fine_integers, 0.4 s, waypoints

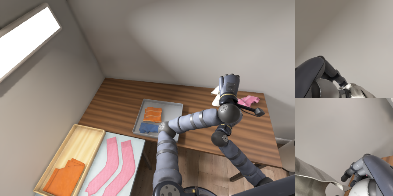R 584 -41 253, 97 18 -14, 18 -98 1, 17, tips 15 24 124, 15 70 126, 7 43 75, -10 40 66, -22 39 60. L 593 7 426, 74 -8 -67, -67 7 -74, 0, tips 14 -40 125, 16 -55 127, 7 -45 63, -10 -43 56, -22 -42 51. Base. Camera 54 213 972, 58 24 -78, 21 -97 -14
58391,-4069,25271,-22745,-2163,-19854,1744,1498,2409,12436,1515,6957,12571,652,4349,7454,-1009,4050,6622,-2152,3877,5988,59323,670,42641,-16445,18307,-8180,0,1418,-4028,12529,1628,-5537,12654,672,-4496,6273,-1008,-4307,5590,-2182,-4184,5117,0,0,0

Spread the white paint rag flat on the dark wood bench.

59237,-3970,25245,-22713,-2255,-19793,1683,1512,2412,12436,1501,6938,12568,647,4349,7463,-1014,4058,6494,-2110,3882,5917,59327,626,42599,-16388,18390,-8201,0,1939,-7479,10779,2314,-2113,10810,672,-4468,6330,-1020,-4335,5570,-2121,-4113,5138,4,0,-2
